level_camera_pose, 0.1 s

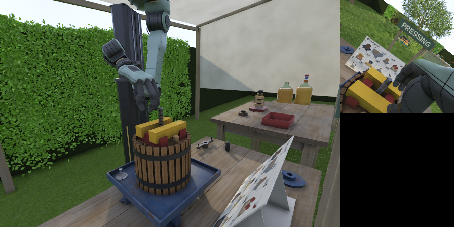R -91 132 602, 12 99 -7, 72 -14 -68, 44, tips 20 24 148, 31 87 150, 9 88 150, -13 49 79. Base. Camera 519, -1 26 97, 100 3 0
R477533401512599493572486432044t500500500i500500500m500500500r500500500 B500500500

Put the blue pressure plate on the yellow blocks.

R478530401512599493572486432049t500497500i500504500m499504500
